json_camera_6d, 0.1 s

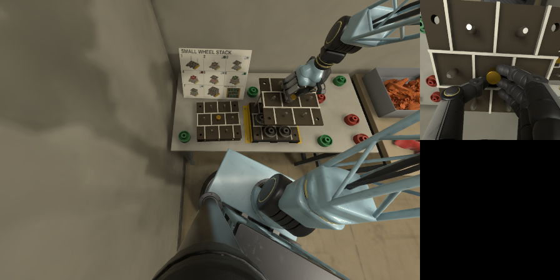R 401 -218 682, -1 32 95, -100 -1 -1, 13, tips 0 -13 174, 30 21 175, 0 23 176, -30 31 177. Base. Camera 869, 0 -33 -95
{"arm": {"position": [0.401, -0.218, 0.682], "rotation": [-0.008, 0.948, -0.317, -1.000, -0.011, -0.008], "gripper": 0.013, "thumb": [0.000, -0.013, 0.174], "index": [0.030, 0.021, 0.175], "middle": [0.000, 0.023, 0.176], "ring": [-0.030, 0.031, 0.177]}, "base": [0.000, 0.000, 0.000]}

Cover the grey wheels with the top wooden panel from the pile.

{"arm": {"position": [0.412, -0.218, 0.680], "rotation": [-0.009, 0.947, -0.320, -1.000, -0.010, -0.002], "gripper": 0.000, "thumb": [0.000, 0.001, 0.168], "index": [0.030, 0.009, 0.171], "middle": [0.000, 0.012, 0.172], "ring": [-0.030, 0.031, 0.177]}, "base": [0.000, 0.000, 0.000]}
